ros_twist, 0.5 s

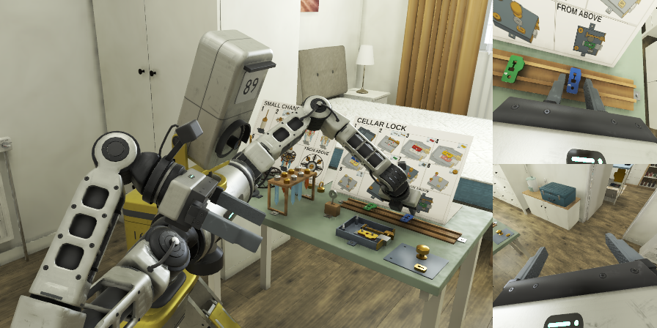R 251 -295 371, 90 13 -42, 24 -95 22, 110. L 492 532 55, 27 64 -72, 92 -38 0, 35. Base. Camera 409 -784 652, -31 89 -34, 95 33 0

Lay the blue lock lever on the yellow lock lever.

right_twist: {linear: {x: 0.000, y: 0.000, z: 0.000}, angular: {x: 0.00, y: 0.00, z: 0.00}}
right_gripper: {position: 0.110}
left_twist: {linear: {x: -0.001, y: -0.001, z: -0.045}, angular: {x: 0.00, y: 0.00, z: 0.00}}
left_gripper: {position: 0.035}
cmd_vel: {linear: {x: 0.000, y: 0.000}, angular: {z: 0.000}}
